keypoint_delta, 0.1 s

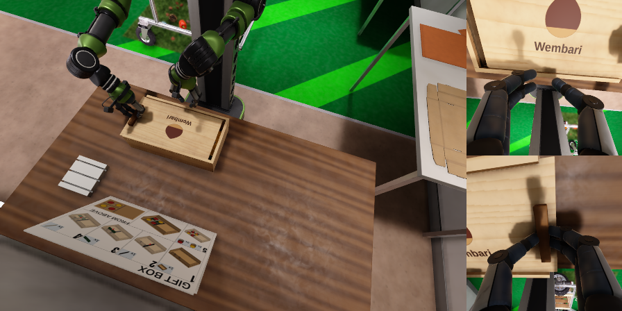R -338 714 494, 7 100 -1, -96 7 28, 11, tips 0 -15 144, 12 13 145, -12 13 146. L -129 649 517, 0 100 0, -96 0 29, 23, tips 0 21 145, 12 -20 147, -12 -20 147. Base. Camera 813, 6 91 41, 100 -7 0

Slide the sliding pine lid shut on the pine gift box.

R502500499492500502513499496t500532480i500477488m500477490 L500500500495500501504500498t500500500i500500500m500500500 B500500500
